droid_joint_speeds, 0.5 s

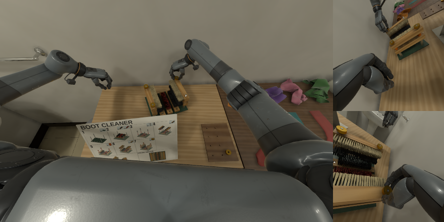R joints 63 19 -44 47 84 -67 -56, 687 -24 156, 0 0 -100, 16 99 0, 20, tips 17 28 123, 25 66 124, 6 64 125, -13 40 64. L joints 32 85 -52 79 -50 52 106, 542 386 194, -1 1 -100, -58 82 2, 2, tips 17 -37 123, 24 -56 124, 6 -56 125, -13 -41 67. Torso joints 736. Base. Head 4 60. Camera 117 5 694, 50 3 -87, 7 -100 0

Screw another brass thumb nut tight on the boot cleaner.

[-0.33, 0.27, -0.08, 0.78, -0.50, 0.32, 1.08, 0.95, 0.003, 0.004, -0.003, 0.000, -0.004, -0.002, 0.000, -0.004, -0.003, 0.000, 0.000, -0.010, -0.01, 0.02, 0.01, 0.02, 0.01, -0.01, 0.00, 0.97, 0.000, 0.000, 0.000, 0.000, 0.000, 0.000, 0.000, 0.000, 0.000, 0.000, 0.000, 0.000, 0.000, 0.000, 0.000, 0.002, 0.00, 0.00]
